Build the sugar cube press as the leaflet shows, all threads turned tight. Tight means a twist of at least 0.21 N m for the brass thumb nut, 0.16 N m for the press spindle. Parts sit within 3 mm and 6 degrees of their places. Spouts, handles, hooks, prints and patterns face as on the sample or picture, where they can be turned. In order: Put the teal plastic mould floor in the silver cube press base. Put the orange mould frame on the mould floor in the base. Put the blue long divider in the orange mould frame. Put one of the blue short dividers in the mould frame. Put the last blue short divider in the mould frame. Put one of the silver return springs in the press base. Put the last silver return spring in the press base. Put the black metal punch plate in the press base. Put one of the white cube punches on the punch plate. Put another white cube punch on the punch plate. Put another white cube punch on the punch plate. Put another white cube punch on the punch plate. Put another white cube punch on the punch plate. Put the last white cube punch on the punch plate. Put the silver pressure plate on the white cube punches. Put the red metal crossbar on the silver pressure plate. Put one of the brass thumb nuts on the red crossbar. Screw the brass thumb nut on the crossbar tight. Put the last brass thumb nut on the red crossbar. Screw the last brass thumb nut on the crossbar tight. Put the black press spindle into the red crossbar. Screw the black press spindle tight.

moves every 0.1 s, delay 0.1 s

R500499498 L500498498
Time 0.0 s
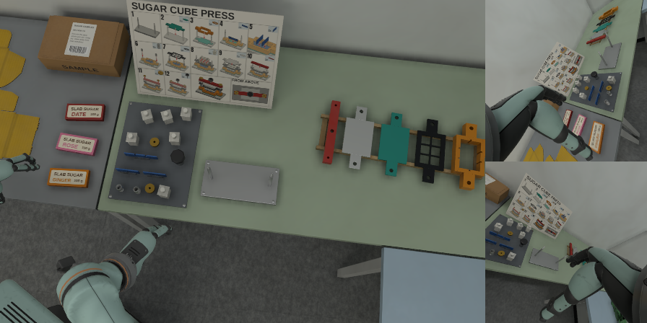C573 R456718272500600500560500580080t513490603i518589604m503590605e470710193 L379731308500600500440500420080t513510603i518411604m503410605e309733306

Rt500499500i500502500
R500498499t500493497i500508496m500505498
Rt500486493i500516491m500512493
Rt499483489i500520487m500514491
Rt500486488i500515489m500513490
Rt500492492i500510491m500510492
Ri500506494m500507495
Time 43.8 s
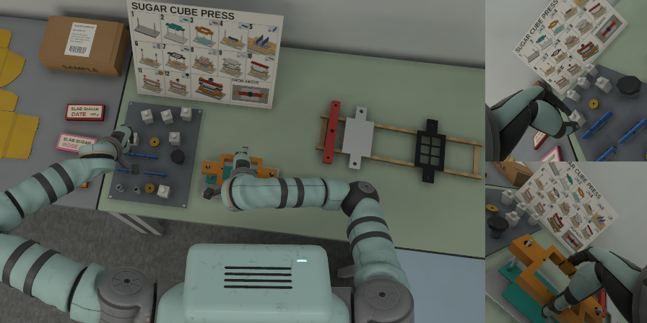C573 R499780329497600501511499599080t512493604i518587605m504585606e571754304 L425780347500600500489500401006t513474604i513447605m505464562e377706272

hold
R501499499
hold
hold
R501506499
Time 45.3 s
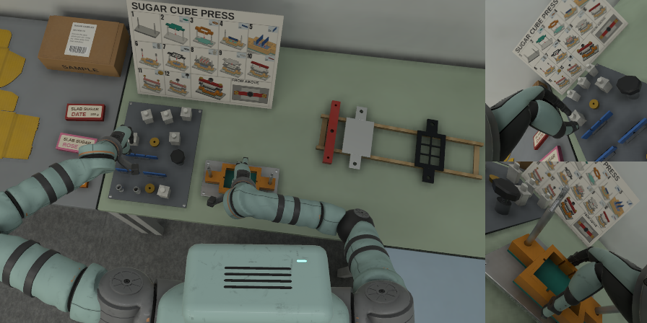C573 R499802329497600501511499599080t512491604i518589604m504587605e571769290 L425780347500600500489500401006t513474604i513447605m505464562e377706272

Rt500499500i500501500m500502500
Rt500499500i500501500m500502500
Rt500496498i500504498m500506498
Rt500492496i500509495m500508497
Rt500493496i500510494m500506497
Rt500496498i500507496
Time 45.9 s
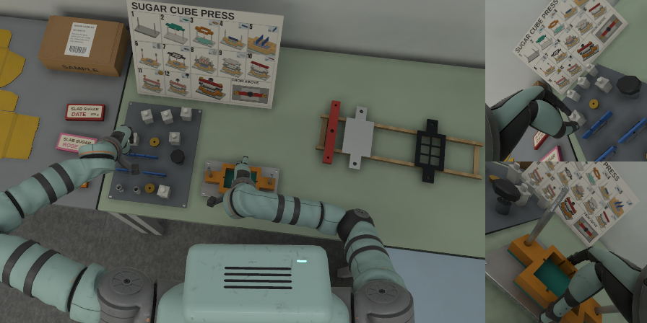C573 R499802329497600501511499599080t512484600i518595602m504595603e571769290 L425781347500600500489500401006t513474604i513447605m505464562e377706272

Ri500503498
Ri500501499
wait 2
R500490500 L501491499
R501479500t500501500 L501488499
R501465499 L502506500499500500500
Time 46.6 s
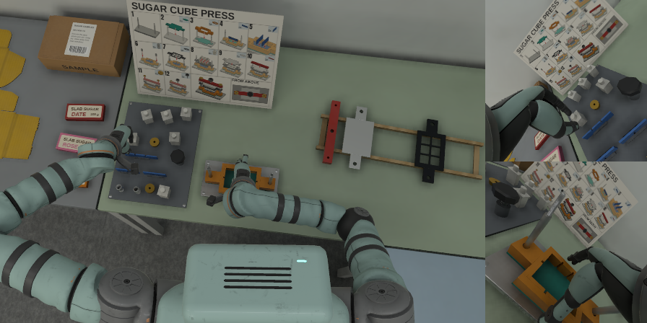C573 R499798329497600501511499599080t512483600i518594602m504596602e571767293 L425778347500600500489500401006t513474604i513447605m505464562e377705272

R501454499 L504527501498500500500
R501448500 L503537501498500500500
R504446500500501500500t500502501i500494502m500497501 L503537501498500501500
R520456502499505500500t500507504i500487503m500491503 L503528500498500501500
R537470504499510500500t500510504i500486502m500488503 L502516499e504509507
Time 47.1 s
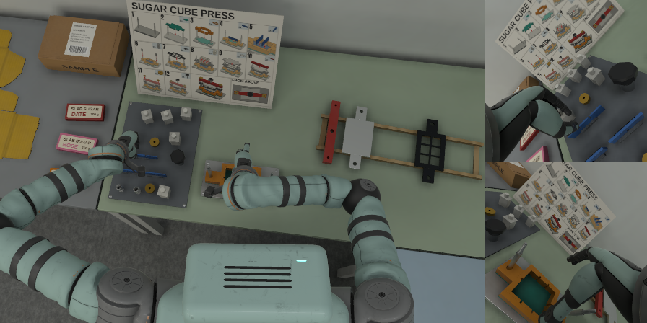C573 R503773330496600501514499599080t512486601i518585605m504592603e574749307 L426796348499600495489495401006t513474604i513447605m505464562e379717277

R549485506500514499500t500511503i500490500m500490502 L503506498500500500500
R555498507499517499500t500510502m500490501 L502501499
R556503508499519499500i500499499m500488500 L501500499
R556504508499519499500t500505500i500497500m500495500 L500499499
R556504508500518499500t500504500m500495500
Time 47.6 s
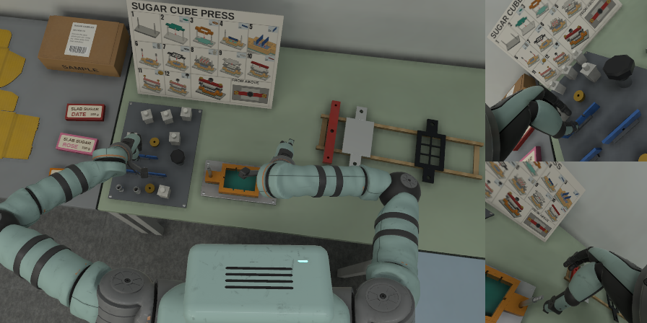C573 R531771335497600501544500590063t512499605i518575605m504576605e595742305 L427798347500600495489495401006t513474604i513447605m505464562e380718278

R556504508500518499500t500503500m500497500
R556504508500519500500t500504500
R556504507500519500500
R556503507499518499500t500503500
R556503508499518499500i500498500m500498500
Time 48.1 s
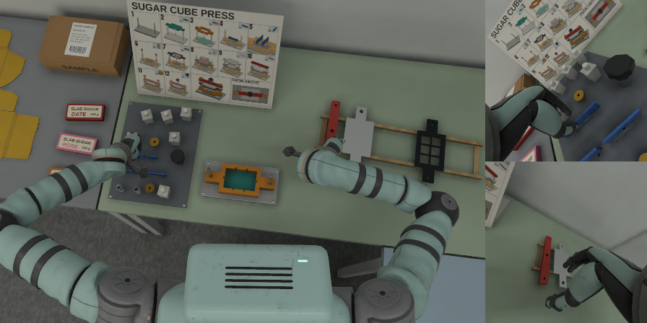C573 R561773340498600501572501570055t513504605i518573606m504573605e613742293 L427798347500600495489495401006t513474604i513447605m505464562e380717278

R555504508500518499500t501509500i500493500m500496500
R555504508500518499500t500501500i500500499m500499500
R555504508500518499500i500502500m500502500e513506480
R556504507500518499500e510507482
R556504507500518499500
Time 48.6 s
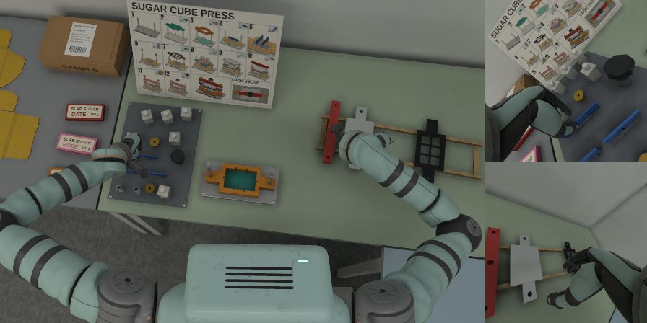C573 R592776345498600501591501542053t513507605i518572605m504572605e622744281 L427798347500600495489495401006t513474604i513447605m505464562e380718278

R555504508500518499500
R555504508500518499500
R555503508500518499500 L500499499
R554503508500518499500
R554504507500518498500
